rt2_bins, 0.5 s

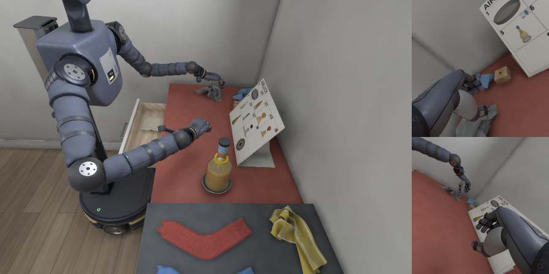R 512 -123 912, 23 45 -86, 40 77 51, 26, tips 15 26 124, 21 67 126, 4 67 125, -13 68 121, -28 70 110. L 619 350 863, 35 10 -93, -92 -15 -36, 33, tips 15 -23 124, 21 -71 125, 4 -71 125, -13 -71 122, -28 -73 109. Base. Camera 492 -847 1572, 5 73 -69, 100 1 8

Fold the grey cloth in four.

0 128 128 128 128 128 128 186 128 128 128 128 128 128 128 128 128 128 128 128 128 128 128 133 135 118 129 145 81 168 128 128 128 128 128 128 128 128 128 128 128 128 128 128 128 128 128 128
